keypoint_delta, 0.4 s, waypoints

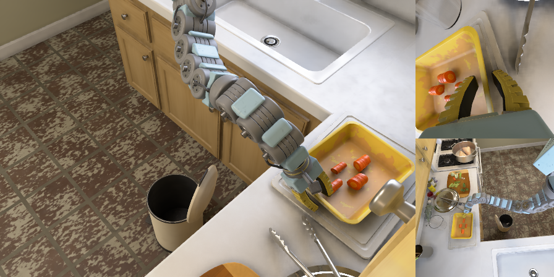R 278 830 467, 54 82 -18, -71 34 -62, 33. Camera 1778, 0 78 62, 100 1 0

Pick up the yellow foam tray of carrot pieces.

R500501500477511480523489520
